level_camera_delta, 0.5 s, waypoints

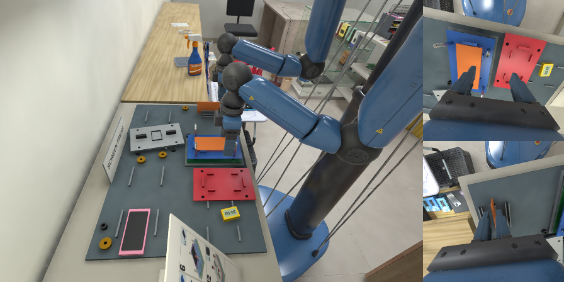R 75 500 830, 0 100 0, 6 0 -100, 15. L 78 471 508, 0 100 0, 6 0 -100, 75. Base. Camera 593, 4 68 74, 100 -6 0

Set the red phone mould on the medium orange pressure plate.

R500500500 L536524425499500500507 B500500500
